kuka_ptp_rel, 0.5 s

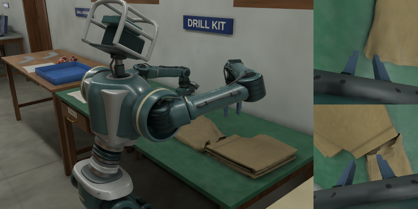R joints 107 30 -101 87 -75 89 -15, 503 -135 979, -1 0 -100, -94 34 1, 50. L joints 87 25 -106 30 103 -75 -87, 652 345 841, 9 0 -100, -100 0 -9, 34. Torso joints 340. Base. Camera -523 -1006 1519, 54 76 -35, 81 -59 -4

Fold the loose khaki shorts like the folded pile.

R: PTP_REL {A1 -2.75, A2 -0.95, A3 1.21, A4 -3.07, A5 1.28, A6 -1.66, A7 -6.27}
L: PTP_REL {A1 10.93, A2 7.02, A3 -5.94, A4 31.37, A5 -3.53, A6 0.64, A7 23.24}
L: GRIP(39.1)
SET_torso({t1 -1.0})
